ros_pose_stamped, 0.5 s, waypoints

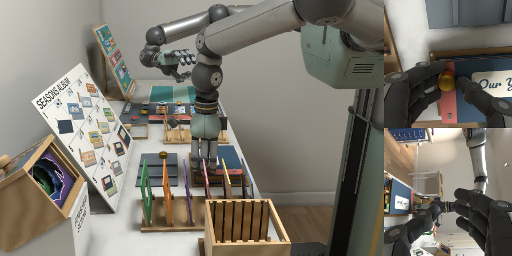R 531 -92 229, -55 84 -1, -1 0 100, 20, tips 0 -20 145, 23 18 146, 0 18 147, -23 18 147. L 512 265 46, 0 1 -100, -19 -98 -1, 25, tips 0 21 144, 23 -13 145, 0 -22 147, -23 -16 145. Base. Camera 628 1124 471, -9 -93 -35, -100 9 1
right_pose: {position: {x: 0.5308, y: -0.0920, z: 0.2293}, orientation: {x: 0.206, y: -0.678, z: -0.677, w: 0.199}}
right_gripper: {position: 0.0196}
right_thumb: {thumb_x: 0.0000, thumb_y: -0.0197, thumb_z: 0.1450}
right_index: {index_x: 0.0230, index_y: 0.0178, index_z: 0.1463}
right_middle: {middle_x: 0.0000, middle_y: 0.0176, middle_z: 0.1466}
right_ring: {ring_x: -0.0230, ring_y: 0.0178, ring_z: 0.1466}
left_pose: {position: {x: 0.5120, y: 0.2649, z: 0.0458}, orientation: {x: -0.995, y: 0.095, z: 0.000, w: 0.003}}
left_gripper: {position: 0.0249}
left_thumb: {thumb_x: 0.0000, thumb_y: 0.0206, thumb_z: 0.1444}
left_index: {index_x: 0.0230, index_y: -0.0134, index_z: 0.1453}
left_middle: {middle_x: 0.0000, middle_y: -0.0219, middle_z: 0.1470}
left_ring: {ring_x: -0.0230, ring_y: -0.0157, ring_z: 0.1452}
base: {forward: 0.0000, left: 0.0000, turn_left: 0.000}

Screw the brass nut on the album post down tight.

right_pose: {position: {x: 0.5307, y: -0.0916, z: 0.2294}, orientation: {x: 0.206, y: -0.678, z: -0.677, w: 0.199}}
right_gripper: {position: 0.0198}
right_thumb: {thumb_x: 0.0000, thumb_y: -0.0201, thumb_z: 0.1449}
right_index: {index_x: 0.0230, index_y: 0.0184, index_z: 0.1461}
right_middle: {middle_x: 0.0000, middle_y: 0.0177, middle_z: 0.1465}
right_ring: {ring_x: -0.0230, ring_y: 0.0176, ring_z: 0.1468}
left_pose: {position: {x: 0.5133, y: 0.2662, z: 0.0463}, orientation: {x: -0.877, y: -0.480, z: -0.001, w: 0.002}}
left_gripper: {position: 0.0337}
left_thumb: {thumb_x: 0.0000, thumb_y: 0.0261, thumb_z: 0.1444}
left_index: {index_x: 0.0230, index_y: -0.0245, index_z: 0.1462}
left_middle: {middle_x: 0.0000, middle_y: -0.0248, middle_z: 0.1461}
left_ring: {ring_x: -0.0230, ring_y: -0.0237, ring_z: 0.1462}
